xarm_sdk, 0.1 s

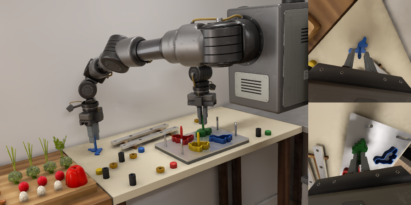R 480 -11 916, -1 0 -100, -87 -50 1, 9. L 670 404 897, -1 0 -100, 61 -79 -1, 28. Base. Camera -558 850 1347, 83 -50 -24, -53 -84 -8
right.set_servo_cartesian([479.6, -10.9, 915.8, 179.6, 0.3, -60.1])
right.set_gripper_position(69)
left.set_servo_cartesian([669.6, 404.1, 897.3, -179.6, 0.2, 38.0])
left.set_gripper_position(215)
base.move(0.0, 0.0, 0.0)

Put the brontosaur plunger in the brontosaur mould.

right.set_servo_cartesian([478.9, -11.0, 915.2, 179.7, 0.2, -60.1])
right.set_gripper_position(47)
left.set_servo_cartesian([670.1, 404.9, 884.7, -180.0, -0.3, 38.5])
left.set_gripper_position(53)
